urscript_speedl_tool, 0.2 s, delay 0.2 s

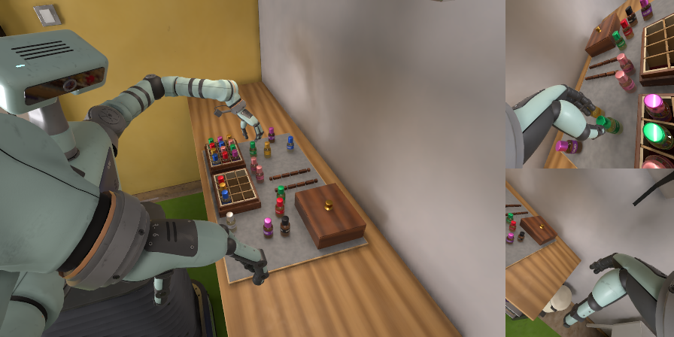R -64 265 138, 0 100 0, 96 0 27, 81, tips 13 -10 103, 18 89 104, 3 90 105. L -44 579 886, -1 100 0, -91 -1 43, 29, tips 13 -19 105, 18 -60 105, 3 -60 106. Base. Camera 685, -4 64 77, 100 7 0

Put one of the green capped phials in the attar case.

speedl(in_tool([0.000, 0.000, 0.000, 0.00, 0.00, 0.00]), a=5) # right
rq_move(0) # right
set_thumb([0.000, 0.000, 0.000]) # right
set_index([0.000, 0.000, 0.000]) # right
set_middle([0.000, 0.000, 0.000]) # right
speedl(in_tool([-0.002, 0.001, 0.047, 0.00, 0.00, 0.00]), a=5) # left
rq_move(214) # left
set_thumb([0.000, -0.012, 0.000]) # left
set_index([0.000, 0.011, 0.000]) # left
set_middle([0.000, 0.014, 0.000]) # left
set_base([0.000, 0.000, 0.00])
